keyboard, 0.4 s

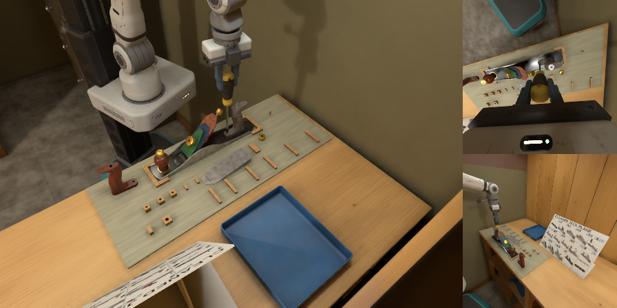R -8 480 668, 0 100 0, 90 0 44, 31. Camera 1510, 1 75 66, 100 -1 0

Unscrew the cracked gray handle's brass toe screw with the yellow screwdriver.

> a1 f2 w3 x9
